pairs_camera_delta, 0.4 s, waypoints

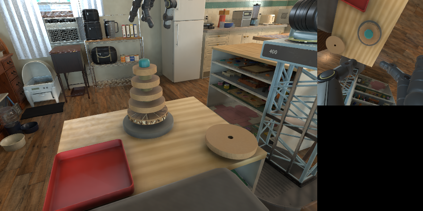R -4 -306 649, 4 88 47, -66 -33 68, 63, tips 0 -49 175, 30 124 158, 0 37 177, -30 124 158. Base. Camera 431, -3 -89 -46

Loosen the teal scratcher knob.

position x=-34 y=+51 z=-20 rotation rx=+1.2 ry=+34.3 rz=+18.3 grip=+5 thumb thumb_x=+0 thumb_y=+2 thumb_z=+0 index index_x=+0 index_y=+1 index_z=-1 middle middle_x=+0 middle_y=+8 middle_z=+1 ring ring_x=+0 ring_y=+1 ring_z=-1 | base forward=+0 left=+0 turn_left=+0.0
